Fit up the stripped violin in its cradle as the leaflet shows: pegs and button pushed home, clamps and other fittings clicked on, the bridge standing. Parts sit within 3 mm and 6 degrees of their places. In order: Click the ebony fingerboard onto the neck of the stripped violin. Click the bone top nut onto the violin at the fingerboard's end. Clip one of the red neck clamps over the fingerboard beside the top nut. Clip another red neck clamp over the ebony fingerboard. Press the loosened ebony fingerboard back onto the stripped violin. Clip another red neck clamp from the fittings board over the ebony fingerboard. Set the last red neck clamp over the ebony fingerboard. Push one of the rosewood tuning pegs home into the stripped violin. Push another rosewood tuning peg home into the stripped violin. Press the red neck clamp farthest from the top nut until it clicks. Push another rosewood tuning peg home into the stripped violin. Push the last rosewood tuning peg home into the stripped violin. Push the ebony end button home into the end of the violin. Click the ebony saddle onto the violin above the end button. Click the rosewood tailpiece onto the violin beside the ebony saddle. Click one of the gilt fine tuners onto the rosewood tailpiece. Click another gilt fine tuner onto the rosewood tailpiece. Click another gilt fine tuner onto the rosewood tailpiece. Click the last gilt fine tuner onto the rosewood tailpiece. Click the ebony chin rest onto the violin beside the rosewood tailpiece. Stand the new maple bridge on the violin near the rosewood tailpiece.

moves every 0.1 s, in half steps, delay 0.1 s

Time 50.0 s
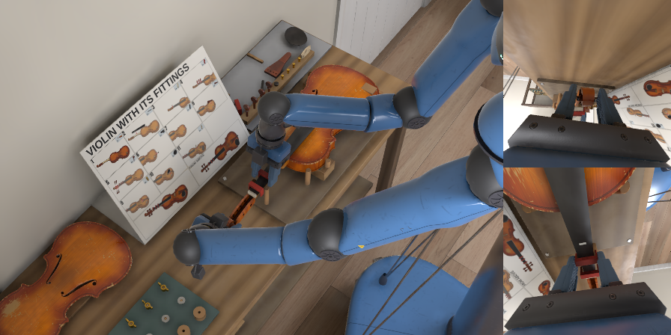C555 R495865492490598485580499440038e580816507 L473873465531570564415490552039e527798415

R500494500
hold
hold
R500498500
R500500500500500500510
R500498500500500500506
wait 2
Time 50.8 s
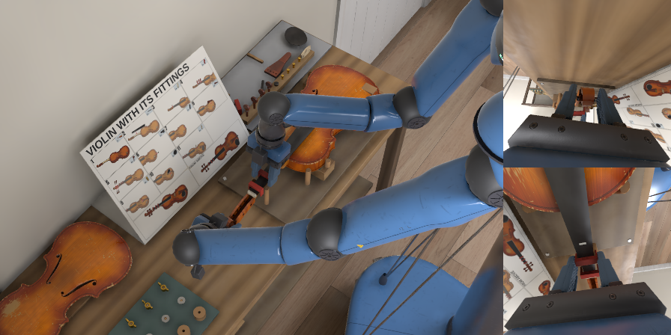C555 R495865492490598486580499440038e580816507 L473873465531570564415490552039e526797415

hold
hold
hold
hold
R502482500
R504464508500498500480
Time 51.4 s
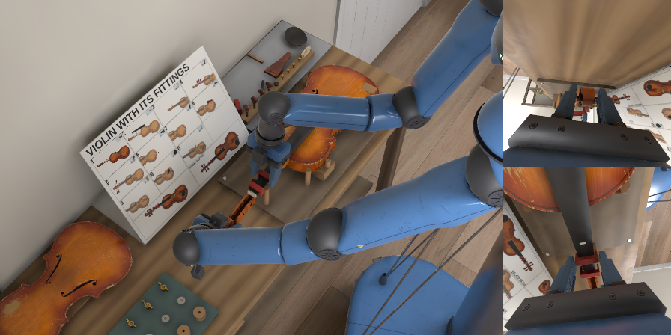C555 R495865492490598485580499440044e580816507 L473873465531570564415490552039e526797415

R515462536502490502500
R525462571506480502500
R524472596508472504500
R516486604508468504500
R504498606508466504500
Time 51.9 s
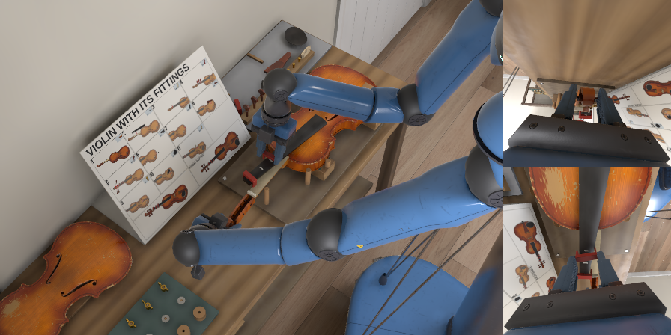C555 R499856505490599487588503452038e582817511 L473873465531570565415490552039e526797415

R492504604508464504500
R484506600510464504500
R478508598510466506500
R474512597508466506500
R470514595508464506500
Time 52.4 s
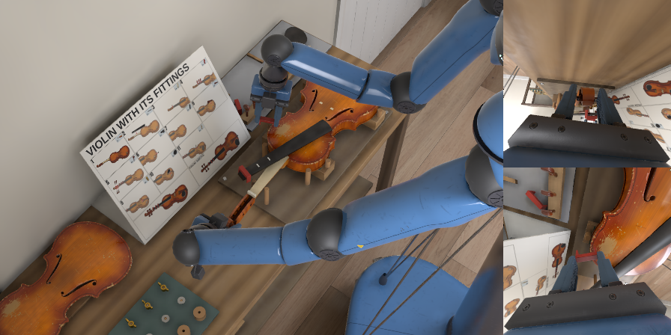C555 R496857534490599491598509483038e578815518 L473873465531570565415490552039e526798415

R462516591510464506500
R454520587510466506500
R442528577510466506500
R435536563508470504500
R449536541506480504500
